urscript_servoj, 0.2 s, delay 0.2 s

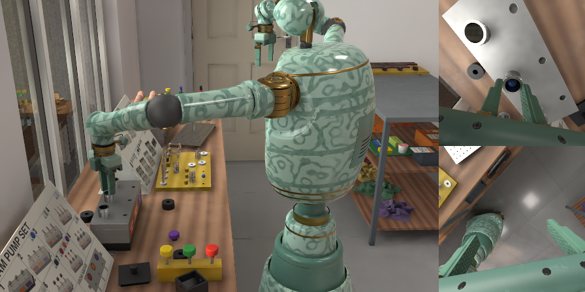R joints 146 73 -123 103 153 -129 74, 404 -429 365, 0 0 -100, 0 -100 0, 110. L joints 101 60 -116 77 -106 82 -113, 503 459 117, 0 0 -100, -97 24 0, 30. Torso joints 360. Base. Camera -491 1448 807, 48 -80 -37, -86 -51 0
servoj([2.5551, 1.2712, -2.1427, 1.7892, 2.6692, -2.2483, 1.2839]) # right
rq_move(0) # right
servoj([1.7590, 1.0543, -2.0307, 1.3488, -1.8518, 1.4301, -1.9640]) # left
rq_move(185) # left
set_torso([0.360])
set_base([0.000, 0.000, 0.0000])

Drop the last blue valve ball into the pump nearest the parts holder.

servoj([1.7671, 1.0569, -2.0316, 1.3615, -1.8570, 1.4369, -1.9563]) # left
rq_move(170) # left
set_base([0.000, 0.000, -0.0001])
